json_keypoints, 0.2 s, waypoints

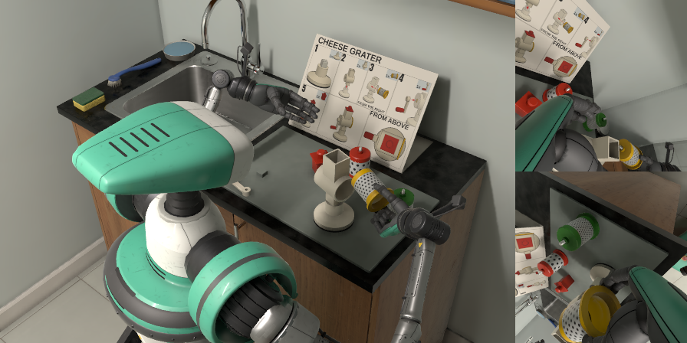R 498 -45 189, 5 100 8, 19 7 -98, 56, tips 15 11 124, 24 84 125, 6 81 125, -10 43 56, -22 42 51. L 469 237 293, 4 -99 -9, -92 -7 39, 96, tips 15 12 123, 21 -106 124, 4 -106 126, -13 -106 122, -28 -105 102. Base. Camera -317 -853 1201, 40 66 -63, 84 -54 -4
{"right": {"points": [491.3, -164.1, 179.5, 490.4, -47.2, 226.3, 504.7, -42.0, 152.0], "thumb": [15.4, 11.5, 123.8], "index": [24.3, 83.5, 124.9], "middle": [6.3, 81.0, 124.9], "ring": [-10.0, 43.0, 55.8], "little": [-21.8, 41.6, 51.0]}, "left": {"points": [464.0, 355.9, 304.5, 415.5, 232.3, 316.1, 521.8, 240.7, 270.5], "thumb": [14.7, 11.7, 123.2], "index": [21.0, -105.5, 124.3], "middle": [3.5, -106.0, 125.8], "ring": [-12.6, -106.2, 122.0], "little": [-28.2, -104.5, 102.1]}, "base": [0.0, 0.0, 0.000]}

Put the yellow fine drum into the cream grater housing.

{"right": {"points": [486.9, -167.1, 146.5, 487.0, -49.3, 184.4, 498.2, -45.8, 124.5], "thumb": [16.5, 31.1, 121.5], "index": [23.0, 73.1, 124.3], "middle": [6.3, 70.2, 122.9], "ring": [-10.4, 42.4, 55.9], "little": [-21.2, 41.2, 51.8]}, "left": {"points": [452.1, 375.7, 295.9, 388.0, 259.7, 282.1, 499.2, 260.2, 249.1], "thumb": [14.7, 11.9, 123.3], "index": [20.9, -105.6, 124.5], "middle": [3.6, -106.2, 125.8], "ring": [-12.6, -106.3, 121.9], "little": [-27.7, -104.5, 102.4]}, "base": [0.2, -0.2, 0.000]}
